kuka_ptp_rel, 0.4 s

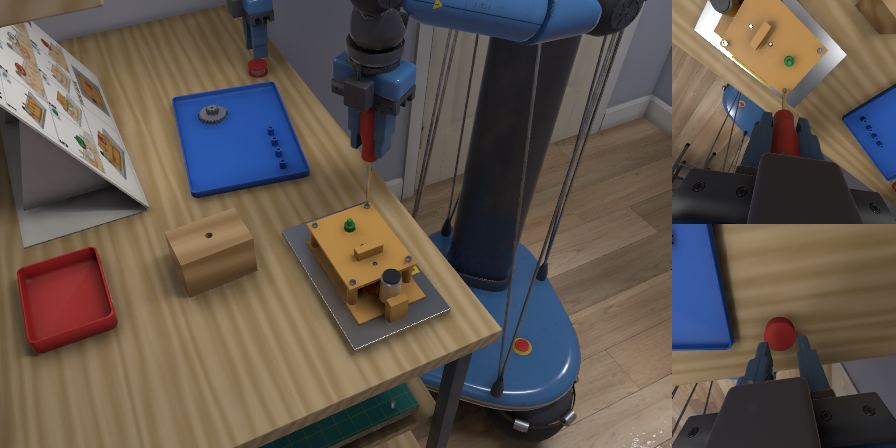R joints 101 -8 102 0 -94 -57, 20 -517 55, 0 0 -100, -69 -72 0, 30. L joints -52 24 85 0 -109 38, 383 -171 181, 0 0 -100, -24 -97 0, 27. Torso joints 841. Base. Camera 1045 14 723, -66 -23 -72, -34 94 0

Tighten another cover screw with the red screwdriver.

L: PTP_REL {A1 0.03, A2 -0.20, A3 -0.04, A4 0.10, A5 0.54, A6 50.46}
L: GRIP(0.3)
